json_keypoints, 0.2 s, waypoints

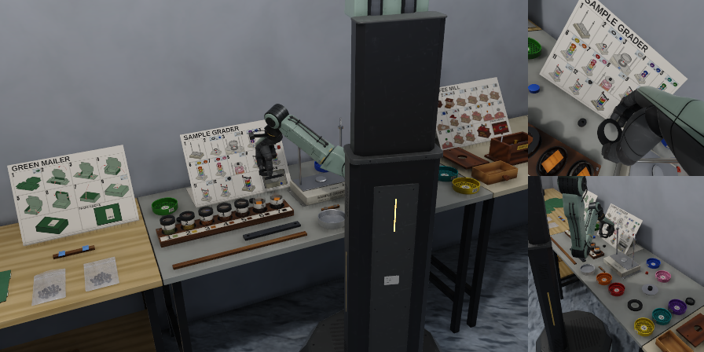R 349 349 150, -9 -3 -100, 96 27 -10, 46, tips 20 21 149, 31 88 150, 8 85 150, -13 51 67. Base. Camera -1434 398 957, 91 -2 -42, -5 -100 -6
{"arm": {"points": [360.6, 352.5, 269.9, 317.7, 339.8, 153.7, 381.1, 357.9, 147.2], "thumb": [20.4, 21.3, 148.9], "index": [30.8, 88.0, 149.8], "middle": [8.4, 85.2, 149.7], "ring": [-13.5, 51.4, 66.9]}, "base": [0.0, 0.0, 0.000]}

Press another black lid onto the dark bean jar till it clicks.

{"arm": {"points": [308.8, 371.1, 252.1, 278.4, 361.8, 133.6, 327.7, 375.9, 131.0], "thumb": [22.1, 38.2, 146.5], "index": [29.7, 78.7, 148.1], "middle": [8.2, 78.7, 147.9], "ring": [-13.4, 50.5, 67.5]}}
